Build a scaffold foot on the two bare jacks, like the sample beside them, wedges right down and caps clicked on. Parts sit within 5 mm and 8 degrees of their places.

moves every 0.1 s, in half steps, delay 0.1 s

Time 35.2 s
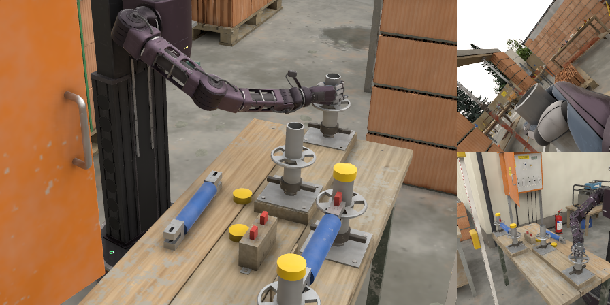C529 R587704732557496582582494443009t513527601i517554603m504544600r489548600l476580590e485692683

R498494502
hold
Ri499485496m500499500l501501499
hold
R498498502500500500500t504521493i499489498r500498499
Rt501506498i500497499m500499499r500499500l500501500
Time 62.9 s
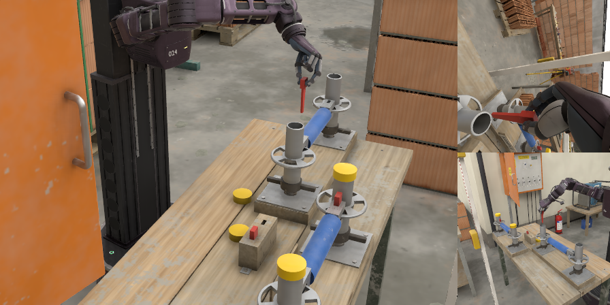C529 R550665642479584450592500460008t513528605i520549605m505549606r491535547l482535543e471625659

R500572531e515492517
R499590514e516518503
R499590506e513534494
R498570502e513532494
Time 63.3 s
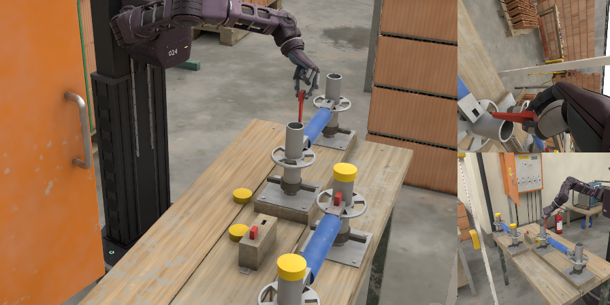C529 R550679647478583450592501460008t513528605i520549605m505549606r491535547l482535543e474623663

R497546504
R499520504
R499506504
hold
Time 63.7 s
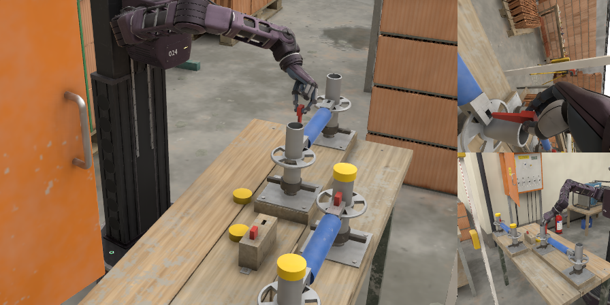C529 R550688647478584450592501460008t513528605i520549605m505549606r491535547l482535543e475628662

hold
R500500502500498500500
R499506504502494498500
R499510504502492498500
R498510502
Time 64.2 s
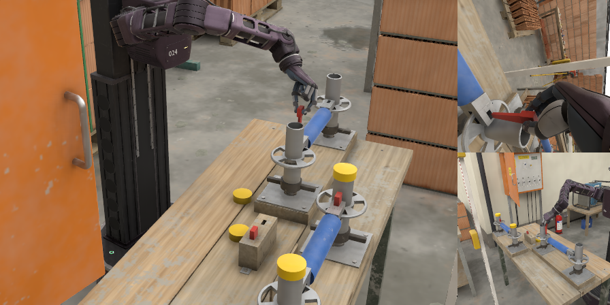C529 R550689647479584450593501463008t513528605i520549605m505549606r491535547l482535543e475628661

R500510502
R499510504
R501510504
R499510504
